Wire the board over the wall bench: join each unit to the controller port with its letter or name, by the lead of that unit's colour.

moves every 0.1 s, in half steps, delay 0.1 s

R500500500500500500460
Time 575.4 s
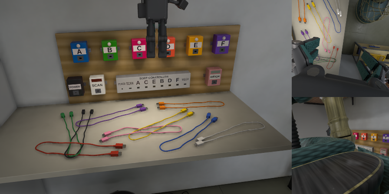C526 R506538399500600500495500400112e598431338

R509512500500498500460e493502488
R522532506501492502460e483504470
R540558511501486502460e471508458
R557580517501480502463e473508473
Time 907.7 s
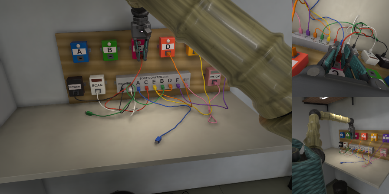C526 R492563485499599511401500487016e488482361

hold
R498498501496500500500
R499496503490500498500
R498496505488500498500
R496498506488500498500
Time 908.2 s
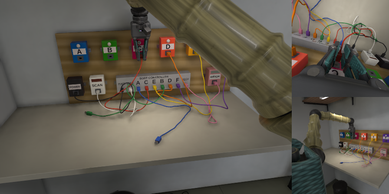C526 R492563486499600508401500487016e489483363

R497496503488500498500
R497494503489500500500
R498496505494500501500
R501500506
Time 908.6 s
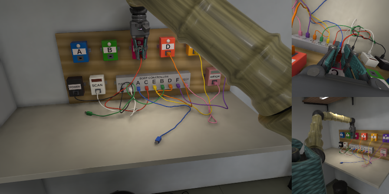C526 R491562487500600499401500487016e491484369

R502498506
hold
R502496499
R499496498
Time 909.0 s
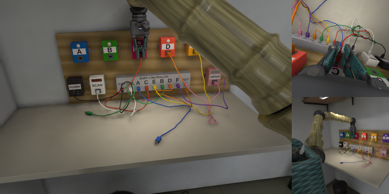C526 R492563489500600498401500487016e492485371

R497498499
R497500499
R498502501
R501504502
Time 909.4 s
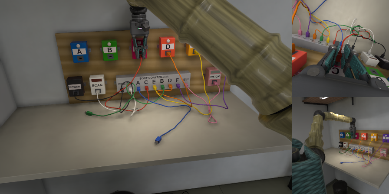C526 R491562489500600499401500488016e492485370

R501502502
R501500502
R498500505
R498500510
R497500512e498510512
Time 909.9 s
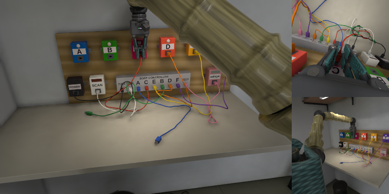C526 R491562489500600498401500488016e492485371

R496500517
R498502501500500500500
R499502498
hold
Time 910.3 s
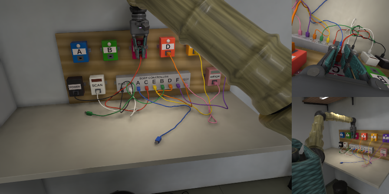C526 R491562490500600497401500488016e492486373

hold
hold
hold
R501500497502498499500
R500500496
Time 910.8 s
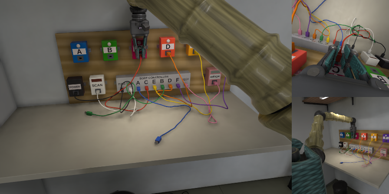C526 R491562490500600498401500488016e492486372

hold
hold
R498500501
R499500507
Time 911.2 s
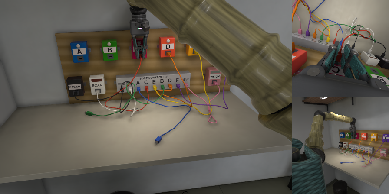C526 R491562490500600499401500487016e492485371

R497500512
R497500519
R495500524
R495502528
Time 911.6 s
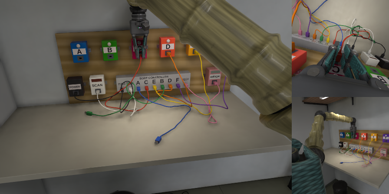C526 R491562490500600496401500488016e493486373

R494502531507498501500
R495500528
R496500526
R495500524
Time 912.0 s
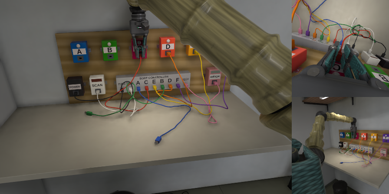C526 R491562492501600496401500487016e494487376

R496500511507500501500
R497500499505500502500
R498500496503500501500
hold
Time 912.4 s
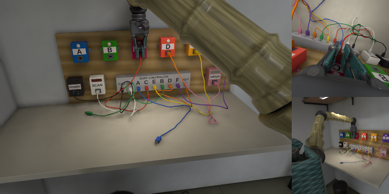C526 R491562492500600498401500488016e494486374

hold
R501500497500500500513
hold
hold
hold
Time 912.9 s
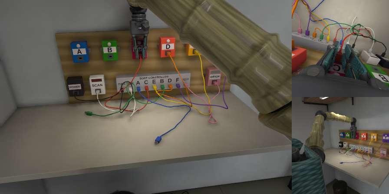C526 R491563492500600498401500488028e493486374

R499486492500498500500
R497464484e499488483
R479466466500488500500e490484467
R446496445502474499500e477488451
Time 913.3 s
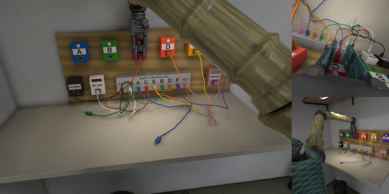C526 R490559490500600498401500486029e493483370

R417528434503462501500e467496444
R404546435503456501500e464506448
R404554439503456501500e467508453
R407558442503456501500e470508456
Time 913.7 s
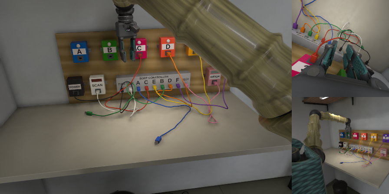C526 R472565476500600500409500458029e485484358

R407560440503456503500e473510457
R403556437502456504500e474512461
R405554436502456504500e476514465
R406554438502456504500e478514468
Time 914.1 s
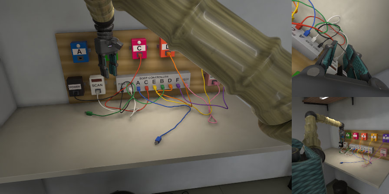C526 R454577465499600501425500434029e481486351

R406558438502456504500e479516472
R404556439502456504500e478518475
R413560446502460504500e478526484
R426568460502466504500e480532498
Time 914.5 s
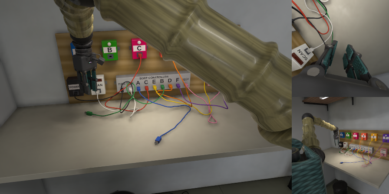C526 R433590451496600501451499413029e476490345

R449572483502476504500e481538512
R475574508e485542526
R493566520499498503500e490540533
R500556520
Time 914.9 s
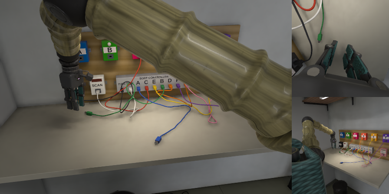C526 R422607448495600501468500405029e471500348

R501536513
R501514506
hold
hold
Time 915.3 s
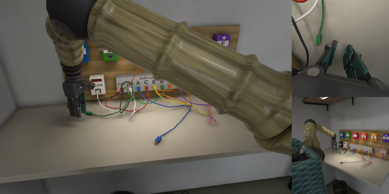C526 R421614450494600501468499405029e470503351

hold
hold
R512510508515502494492
R522518521531504487500
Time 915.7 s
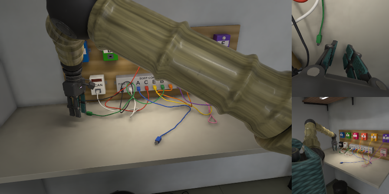C526 R422614451494600502468500405029e470503351

R525522528537506484500
R528522534536506482500
R527520538529504485500e467558460
R523514538522502490500e478548479
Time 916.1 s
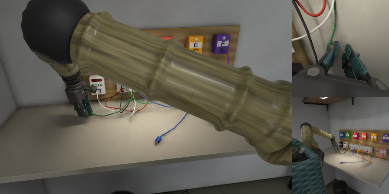C526 R428619457506596527466527410021e463512340

R517508534515500494500e489532494
R514504527509500496500
R508502514
hold
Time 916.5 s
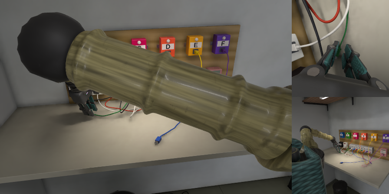C526 R431621464510593535467537413021e460519338

R500496500
hold
hold
hold
R499508498503500501500
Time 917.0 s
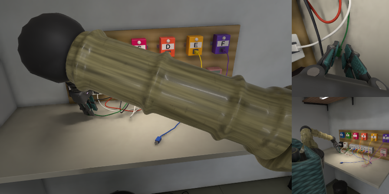C526 R431621465510593536467537413021e460519339

R499516498
R502518499
R502516499
R502510499
